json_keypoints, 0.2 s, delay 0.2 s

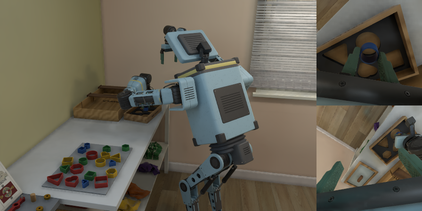R 431 20 411, 0 0 -100, 0 100 0, 110. L 493 181 92, -1 0 -100, 16 99 0, 36. Base. Camera -1164 1330 841, 75 -57 -35, -60 -80 1
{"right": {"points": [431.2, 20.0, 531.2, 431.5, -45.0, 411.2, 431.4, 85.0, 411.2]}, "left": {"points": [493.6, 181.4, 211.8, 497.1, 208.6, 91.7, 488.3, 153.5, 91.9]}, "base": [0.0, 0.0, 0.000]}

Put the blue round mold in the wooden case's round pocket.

{"right": {"points": [431.3, 20.1, 531.0, 431.5, -44.8, 411.0, 431.4, 85.2, 411.0]}, "left": {"points": [495.6, 179.4, 209.2, 498.9, 203.5, 89.1, 491.0, 154.0, 89.4]}, "base": [0.1, -0.1, 0.000]}
